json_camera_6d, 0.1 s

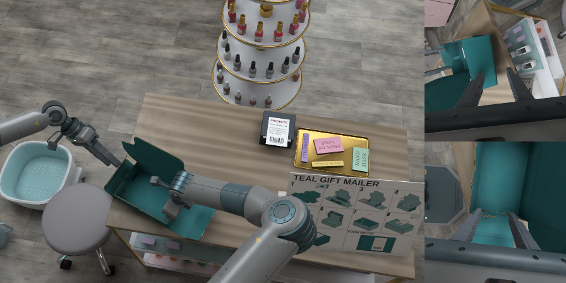R -122 218 1317, -18 37 91, 49 -77 40, 65. L -351 73 1390, 57 63 52, -66 -2 75, 54. Base. Camera 1339, -1 -47 -88
{"right": {"position": [-0.122, 0.218, 1.317], "rotation": [-0.856, -0.516, 0.041, 0.486, -0.774, 0.405], "gripper": 0.065}, "left": {"position": [-0.351, 0.073, 1.390], "rotation": [-0.485, 0.776, -0.403, -0.661, -0.024, 0.750], "gripper": 0.054}, "base": [0.000, 0.000, 0.000]}

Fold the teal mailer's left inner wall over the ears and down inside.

{"right": {"position": [-0.122, 0.221, 1.322], "rotation": [-0.856, -0.516, 0.044, 0.487, -0.774, 0.405], "gripper": 0.065}, "left": {"position": [-0.310, 0.094, 1.378], "rotation": [-0.487, 0.775, -0.403, -0.659, -0.024, 0.751], "gripper": 0.054}, "base": [0.000, 0.000, 0.000]}
